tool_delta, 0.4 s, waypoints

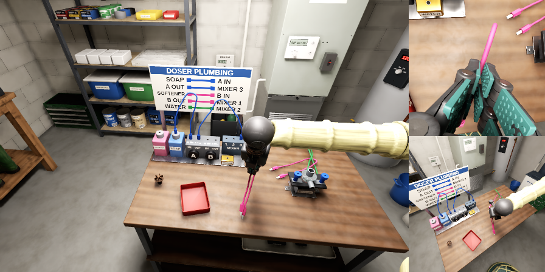R 180 547 495, 15 94 31, 90 0 -45, 5. Camera 731, 0 63 78, 100 0 0

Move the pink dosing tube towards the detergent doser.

R500464611500485500495
